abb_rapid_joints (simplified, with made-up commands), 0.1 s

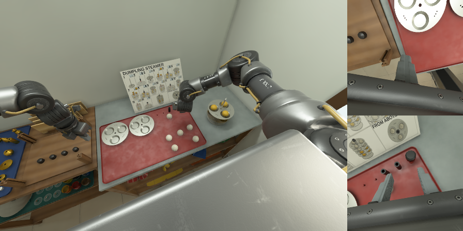R joints 79 30 -116 98 -54 -52 -11, 599 -268 114, 61 -19 -77, -28 -96 2, 52. L joints 96 33 -117 99 -66 1 -55, 521 267 187, 0 0 -100, -50 -87 0, 0. Torso joints 861. Base. Head -22 54. Camera 118 -27 746, 54 -22 -81, -37 -93 0
T_ROB_R: MoveAbsJ [79.5,30.1,-116.0,98.4,-54.1,-52.4,-11.1], v10, fine, tool0;
T_ROB_R: g_MoveTo 52.0;
T_ROB_L: MoveAbsJ [96.0,33.3,-116.7,99.5,-66.2,1.3,-54.8], v10, fine, tool0;
T_ROB_L: g_MoveTo 0.0;
Set_torso [860.6];
Set_base [0.0,0.0,0.0];
Set_head [-21.9,54.3];

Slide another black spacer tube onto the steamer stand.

T_ROB_R: MoveAbsJ [75.6,21.2,-114.9,87.4,-52.8,-56.4,-9.2], v500, fine, tool0;
T_ROB_L: g_MoveTo 0.5;
Set_base [-0.2,-0.1,0.0];
Set_head [-22.0,54.3];
